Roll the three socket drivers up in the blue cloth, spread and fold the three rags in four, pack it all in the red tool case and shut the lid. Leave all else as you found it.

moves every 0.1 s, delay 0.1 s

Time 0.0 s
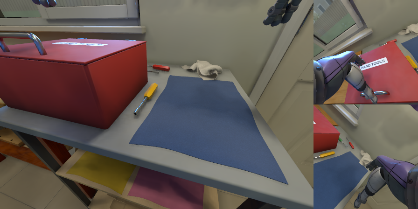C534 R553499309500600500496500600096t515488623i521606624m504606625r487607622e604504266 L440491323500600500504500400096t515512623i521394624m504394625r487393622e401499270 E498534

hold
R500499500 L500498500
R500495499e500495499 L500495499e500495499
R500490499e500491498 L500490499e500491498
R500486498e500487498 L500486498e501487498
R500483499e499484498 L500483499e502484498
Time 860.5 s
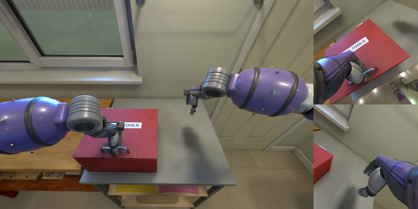C542 R537597355500600500500500600050t515514625i521579625m504579626r487579622e600544288 L460610307504591459498460409000t515458623i522451625m504454624r487453622e387553276 E500542

hold
L500499500t502489496i498509496m500502499
Lt500501500i500501500m500501500
Li500499500m500499500r500499500
L500498501
Lt500501500m500498500r500498500
L500498500501501500500t500499500m500499500r500499500
Lt500505500i500493501m500492501r500493500
L499498500501500500500t500503500i500495499m500494500
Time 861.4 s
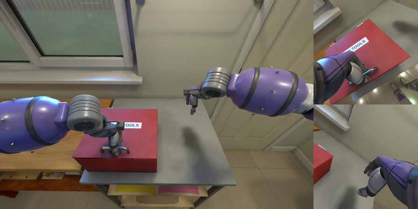C542 R537597355500600500500500600050t515514625i521579625m504579626r487579622e600544288 L460609307504591459497460409000t515461623i521450625m504452624r487452621e387553277 E500542

Lt500509500i500485499m500489500r500488500
L500499500t500503500i500487499m500496500r500495500
R500500500 Lt500508501i500490500m500492501r500492500
Lt500511501i500492500m500489501r500491500e499496500
L500499500t500511501i500494500m500488501r500491500
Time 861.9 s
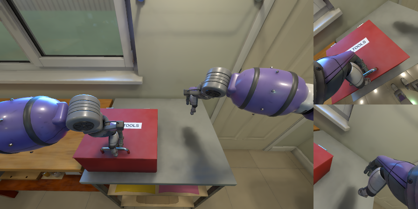C542 R537597355500600500500500600050t515514625i521579625m504579626r487579622e600544288 L460609307504592460497460408015t515468624i521435625m504442624r487441621e387553277 E500542

L500499500501500500500t500506500r500492500
Lt501501500i500498500
Lt501499500
hold
Lt500499500
L499501500
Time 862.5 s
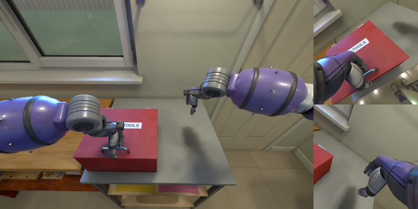C542 R537597355500600500500500600050t515514625i521579625m504579626r487579622e600544288 L460609308504592461497461408033t515477624i521429625m504430625r487429621e386552277 E500542

hold
hold
L500501500
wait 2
Rt500499500i500502500m500502500r500502500 L500497501i499499501m500499500
L500494502t500501500i499498501m499498500r500499500
Rt500497500i500503500m500503500r500503500 L500490504501500500500m500498500
L500488504502500500500t500502500i500499500r500498500
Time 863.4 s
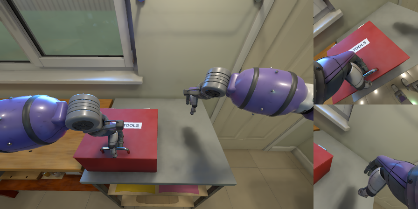C542 R537597355500600500500500600052t515514625i521580625m504580626r487581622e600544288 L460608308504592461497461408033t515477624i521429626m504429625r487429621e386551277 E500542

Rt500496500i500504500m500504500r500504500 L500487505
Rt500498500i500502500m500502500r500502500 L500487505502500500500t500502500i501499500m500498500r500498500
Rt500496500i500504500m500504500r500504500 L500486506502500500500
Rt501498500i500502500m500502500r500502500 L500486506503500500500t500502500i500498500m500498500r500498500
Rt501495500i500505500m500505500r500505500 L499486506503500500500t500502500i500498500m500498500r500498500
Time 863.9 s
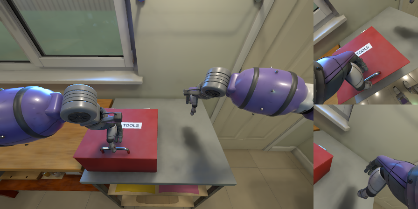C542 R537597355500600500500500600059t514510625i521584625m504584626r487585622e600544288 L460601311504593464497464407037t515479624i521427626m504427625r487426621e386549278 E500542

Rt500497500i500502500m500502500r500502500 L496486506503500500500t500502500i500498500
Rt500495500i500505500m500505500r500505500 L493485507504500500500t500504500i500496500m500496500r500496500
Rt500497500i500503500m500503500r500502500 L490485507505500500500t500502500i500498500m500498500r500498500
Rt500495500i500505500m500505500r500505500 L487484508505500500500t500506500i500494500m500494500r500494500
Rt500497500 L485483508505501501500t500502500i500498500m500499500r500498500
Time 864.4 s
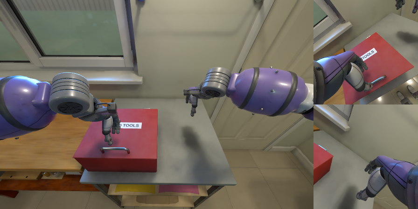C542 R537597355500600500500500600071t515504625i521590625m504590626r487591622e600544288 L457594314504596471497471404045t515483624i521423626m504423625r487423621e385546276 E500542

Rt500495500i500504500m500504500r500505500 L483484508506501501500t500507500i500493500m500494500r500494500
Rm500503500 L482485508506500501500t500502500i500499500m500499500r500499500
Rt500496500i500504500m500504500r500504500 L482486508506500501500t500507500i500494500m500493500r500494500
Rt500497500m500504500 L482487508505500501500t500502500i500499500m500498500r500498500
Rt500497500i499504500m500504500r500504500 L483490507505500501500t500507500i500493500m500493500r500493500
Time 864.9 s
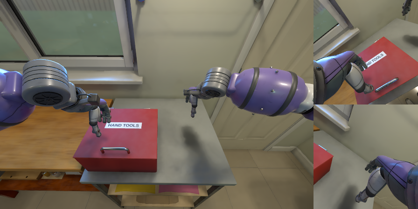C542 R537597355500600500500500600083t515498625i522595625m504595626r487596622e600544288 L449586319502598481497481402056t515489624i521418626m504418625r487417622e380542269 E500542

Rt500497500i499503500m500503500 L483493507504500501500t500502500i500498499m500498500r500498500
Rt500497500i500503500m500503500r500503500 L483495506503500501500t500507500i500493499m500493500r500493500
Rt500497500i500503500m500503500r500503500 L484496506503500500500t500503500i500497500m500498500r500497500
Rt500498500m500503500r500503500 L483496506503500500500t500508500i500492500m500493500r500492500
Rt500497499i500503499m500504499r500504500 L483496505t501502500i500498500m500498500r500498500
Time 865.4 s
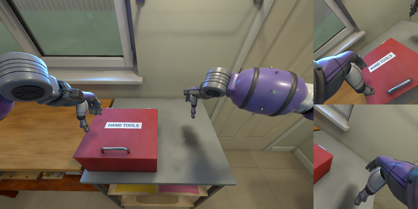C542 R537597355500600500500500600094t515493624i521602625m504601626r487601622e600544288 L440582323501599488497488401071t514496624i521410625m504410625r487409622e376539262 E500542

L483497505502500501500t501506500i500494500m500493500r500494500
Rt500497499i500502499m500503500r501503500 L484498505503500501500t500503500i500497500m500497500r500498500
L484498505t500508500i500492500m500492500r500492500
Rt500499500m501500500r501500500 L486498504502500500500t500503500i500498500m500497500r500497500
Rt500499500i500501500m501501500r500501500 L489499503t500506499i500496500m500493500r500493500
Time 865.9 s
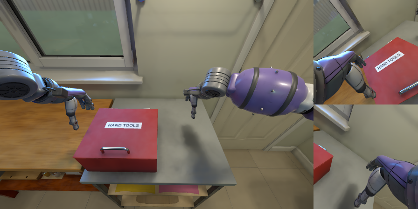C542 R537597355500600500500500600096t515489623i521605624m503606625r488606622e600544288 L431580326500600492497492400086t515504625i521402626m504403626r487402622e374538255 E500542

L492499502t500506499i500494499m500493500r500493500
Rm500501500 L495499501
hold
L500500500
hold
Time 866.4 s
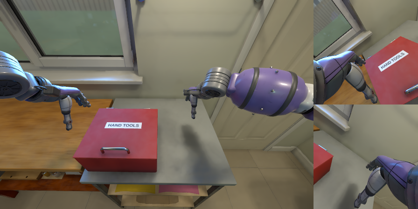C542 R537597355500600500500500600096t515488623i521606624m504606625r488607622e600544288 L427580327500600493497493400096t515512623i521396625m504394626r487393622e373537252 E500542

hold
hold
hold
hold
hold
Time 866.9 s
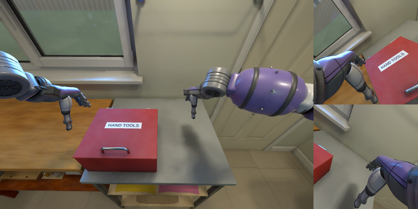C542 R537597355500600500500500600096t515488623i521606624m504606625r488607622e600544288 L428580327500600493497493400096t515512623i521396625m504394626r487393622e373537252 E500542

hold
hold
hold
hold
hold
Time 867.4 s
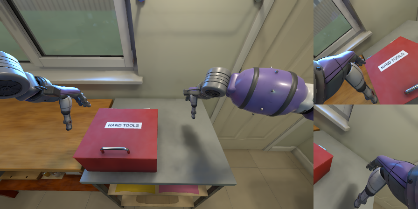C542 R537597355500600500500500600096t515488623i521606624m504606625r488607622e600544288 L428580327500600493497493400096t515512623i521396625m504394626r487393622e373537252 E500542

done
